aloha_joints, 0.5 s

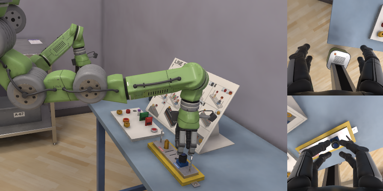R joints 12 34 50 18 135 127 -129, 642 -314 89, 0 0 -100, -30 -95 0, 20, tips 18 -18 147, 18 18 147, -18 18 147, -18 -18 147. L joints 31 -38 86 75 126 154 -164, 406 337 107, 19 -10 -98, 28 -95 15, 126, tips 18 74 147, 18 -74 147, -18 -74 147, -18 74 147. Torso joints 733. Base. Camera 231 -1022 598, 31 87 -38, 95 -31 6
[0.539, -0.668, 1.493, 1.311, 2.201, 2.696, -2.854, 1.00, 0.018, 0.074, 0.147, 0.018, -0.074, 0.147, -0.018, -0.074, 0.147, -0.018, 0.074, 0.147, 0.203, 0.592, 0.864, 0.315, 2.354, 2.211, -2.256, 0.16, 0.018, -0.018, 0.147, 0.018, 0.018, 0.147, -0.018, 0.018, 0.147, -0.018, -0.018, 0.147, 0.733, 0.000, 0.000, 0.000]

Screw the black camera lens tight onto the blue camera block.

[0.538, -0.668, 1.495, 1.310, 2.200, 2.698, -2.855, 1.00, 0.018, 0.074, 0.147, 0.018, -0.074, 0.147, -0.018, -0.074, 0.147, -0.018, 0.074, 0.147, 0.206, 0.579, 0.862, 0.291, 2.401, 2.144, -2.729, 0.17, 0.018, -0.019, 0.147, 0.018, 0.019, 0.146, -0.018, 0.019, 0.146, -0.018, -0.019, 0.146, 0.733, 0.000, 0.000, 0.000]
